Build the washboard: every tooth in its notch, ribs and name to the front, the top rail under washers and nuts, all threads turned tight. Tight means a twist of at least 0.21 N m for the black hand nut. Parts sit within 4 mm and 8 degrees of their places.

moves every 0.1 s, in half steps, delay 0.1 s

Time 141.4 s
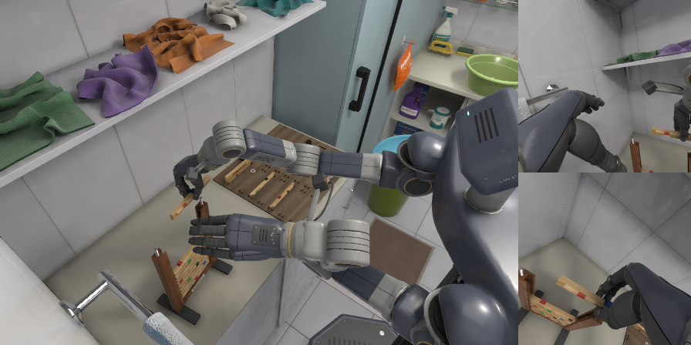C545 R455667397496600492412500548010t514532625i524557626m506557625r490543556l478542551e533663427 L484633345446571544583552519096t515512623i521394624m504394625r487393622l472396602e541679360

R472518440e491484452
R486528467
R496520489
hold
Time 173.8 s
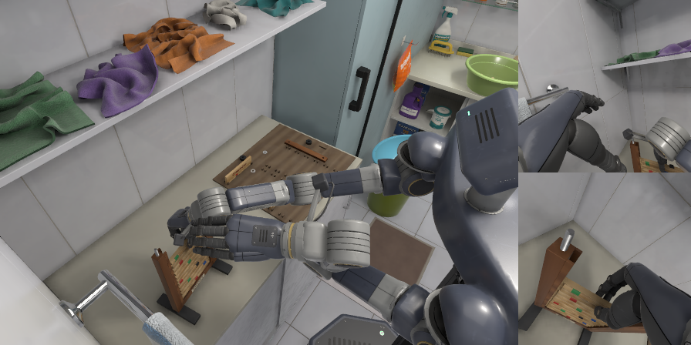C545 R449704386501600496414503551010t515533625i524557626m506558626r490543556l478542551e534679415 L484633345446571544583552519096t515512623i521394624m504394625r487393622l472396602e541679360

R502492499t500498500i499503500m500503500
R504472499t500497500i500504500m500504500
R508454497t500496500i500504500m500504500
R523458492t500490500i500513500m500511500r500498503l501498502
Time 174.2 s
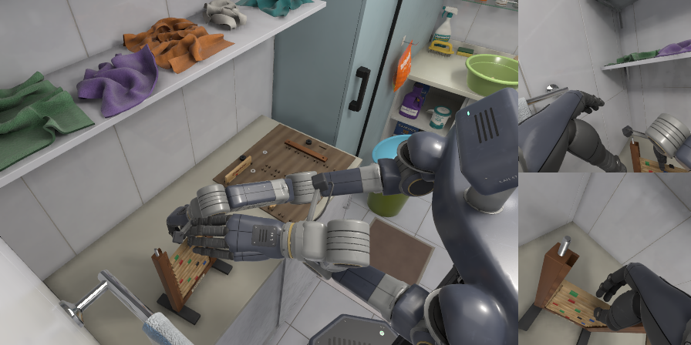C545 R449700386501600496414503551017t514529625i524560626m506562625r490543556l478542551e534678414 L484633345446571544583552519096t515512623i521394624m504394625r487393622l472396602e541679360

R543474484i499513500m500511500r500499503l501497503
R566488478r500498507l500499504e509522518
R582498479i500503499r500500504l500499503
R579512501r500500504
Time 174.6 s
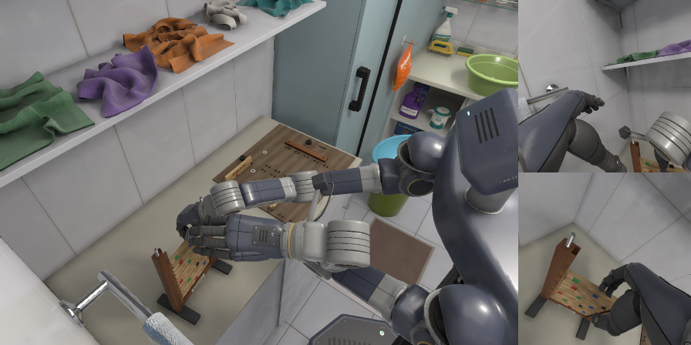C545 R460695382500600496414502551038t514521625i523574626m506573625r490541561l478540555e534679416 L484633345446571544583552519096t515512623i521394624m504394625r487393622l472396602e541679360

R569524532r500500502l501500502
R558536560501502497500r500500502l501500502
R550544580501504497500r500500502
R549548587l500500502e553554564
